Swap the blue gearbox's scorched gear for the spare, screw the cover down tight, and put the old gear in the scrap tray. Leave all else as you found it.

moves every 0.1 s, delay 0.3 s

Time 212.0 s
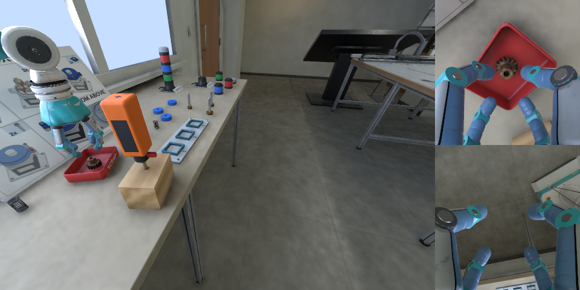C534 R622495298501600500402501478062t500463623i537500623m500538623r462500623e644448229 L417555338500600500500500600044t500529623i529500623m500471623r471500623e379478280 E500535

L500461500
L500469500
L500478499
L500486499
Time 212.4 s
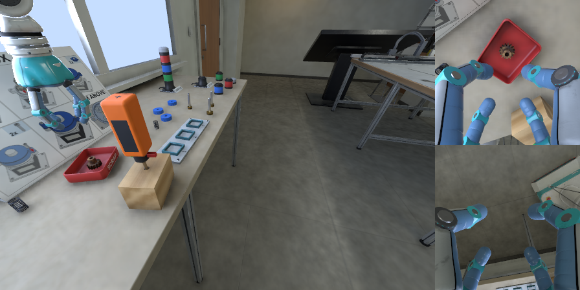C534 R622495298501600500402501478062t500463623i537500623m500538623r462500623e644448229 L417536338500600500500500600045t500529623i529500623m500470623r470500623e377469278 E500535

hold
hold
hold
hold
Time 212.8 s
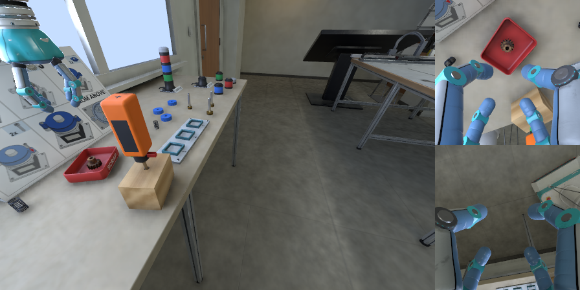C534 R622495298501600500402501478062t500463623i537500623m500538623r462500623e644448229 L417530338500600500501500600045t500529623i529500623m500470623r470500623e376466278 E500535

hold
hold
hold
hold
